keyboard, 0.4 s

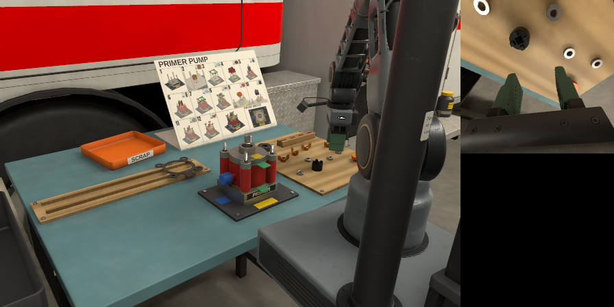R 296 388 991, -1 100 0, 15 0 99, 50. Base. Camera 466, 0 39 92, 100 -1 0

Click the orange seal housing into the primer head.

> d66 f28 w37
